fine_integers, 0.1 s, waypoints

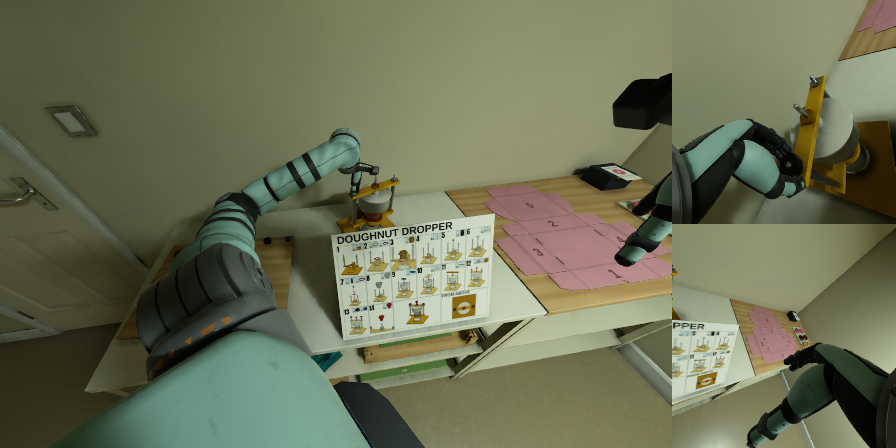R 406 10 482, 0 0 -100, 100 0 0, 81, tips 13 -10 103, 18 89 104, 3 90 105. L 473 512 244, 0 0 -100, -79 -62 0, 32, tips 13 -17 105, 18 -62 105, 4 -62 105. Base. Head 52 41. Camera 72 68 655, 42 59 -69, 79 -61 -4
40574,998,48201,22221,22179,27,8060,1260,-1033,10330,1784,8897,10428,338,8962,10529,47306,51201,24351,28249,-13710,-44,3239,1258,-1670,10454,1805,-6170,10525,368,-6167,10544,0,0,0,9101,7234

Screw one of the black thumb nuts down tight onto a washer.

40579,1036,48200,22214,22224,-29,8060,1258,-1031,10331,1784,8896,10429,337,8961,10529,47341,51219,24355,28298,-13719,-48,2618,1258,-2170,10454,1805,-5669,10525,368,-5667,10545,10,-7,-6,9006,7188
